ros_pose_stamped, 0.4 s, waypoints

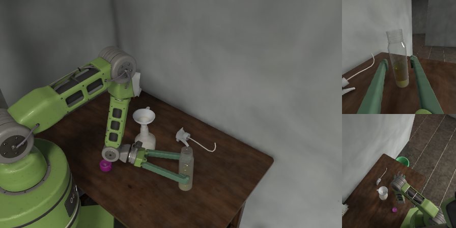R 639 141 115, 94 -20 -26, -21 -98 0, 90. Camera 489 -709 1170, 8 75 -66, 99 -10 0
pose: {position: {x: 0.6389, y: 0.1411, z: 0.1151}, orientation: {x: 0.789, y: -0.084, z: 0.606, w: 0.064}}
gripper: {position: 0.0897}

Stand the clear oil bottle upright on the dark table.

pose: {position: {x: 0.6027, y: 0.1496, z: 0.1313}, orientation: {x: 0.788, y: -0.084, z: 0.606, w: 0.064}}
gripper: {position: 0.1097}
